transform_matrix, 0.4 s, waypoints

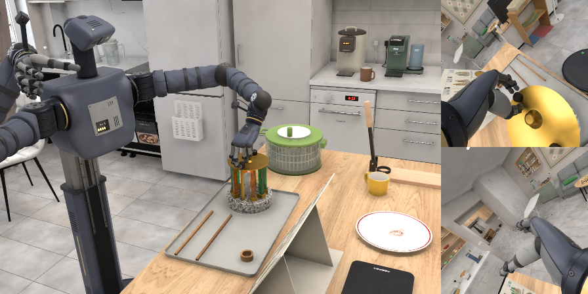R 517 -380 647, 95 29 -13, 30 -95 5, 96, tips 15 -12 123, 21 106 124, 4 106 125, -13 107 122, -28 104 102. L 546 226 195, 0 1 -100, 0 100 1, 32, tips 15 -23 124, 24 -70 125, 6 -70 125, -10 -42 60, -21 -39 55. Camera 1409 -892 866, -60 70 -40, 77 63 -6
right matrix: 0.113 0.302 0.947 0.517 0.084 -0.952 0.293 -0.380 0.990 0.047 -0.133 0.647; gripper: 0.096; thumb: 0.015 -0.012 0.123; index: 0.021 0.106 0.124; middle: 0.004 0.106 0.125; ring: -0.013 0.107 0.122; little: -0.028 0.104 0.102
left matrix: -1.000 0.002 -0.002 0.546 0.002 1.000 0.008 0.226 0.002 0.008 -1.000 0.195; gripper: 0.032; thumb: 0.015 -0.023 0.124; index: 0.024 -0.070 0.125; middle: 0.006 -0.070 0.125; ring: -0.010 -0.042 0.060; little: -0.021 -0.039 0.055

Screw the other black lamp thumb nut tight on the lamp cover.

right matrix: 0.113 0.301 0.947 0.517 0.084 -0.952 0.293 -0.380 0.990 0.046 -0.133 0.647
left matrix: -0.760 -0.649 0.003 0.545 -0.649 0.760 0.000 0.224 -0.002 -0.001 -1.000 0.195; gripper: 0.033; thumb: 0.015 -0.023 0.125; index: 0.024 -0.071 0.125; ring: -0.010 -0.040 0.065; little: -0.021 -0.039 0.058
